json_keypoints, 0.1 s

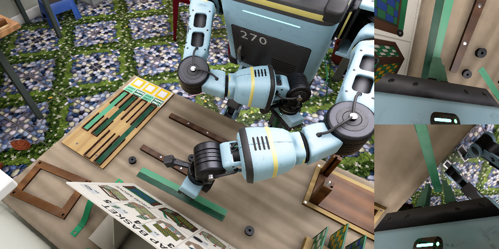R 219 142 8, 0 0 -100, -56 -83 0, 29. L 587 -3 30, 2 -26 -96, -100 -7 0, 0. Base. Camera 881 183 758, -53 -34 -78, -54 84 0
{"right": {"points": [218.3, 142.4, 128.0, 232.3, 162.6, 8.0, 204.9, 122.1, 7.9]}, "left": {"points": [584.9, 28.1, 145.6, 577.2, -4.1, 29.9, 597.1, -2.6, 29.8]}, "base": [0.0, 0.0, 0.000]}

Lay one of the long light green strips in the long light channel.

{"right": {"points": [217.3, 142.3, 127.9, 227.2, 156.4, 8.0, 208.2, 128.3, 7.9]}, "left": {"points": [584.9, 28.1, 145.5, 577.0, -4.1, 29.8, 597.4, -2.6, 29.8]}, "base": [-0.2, -0.1, 0.000]}
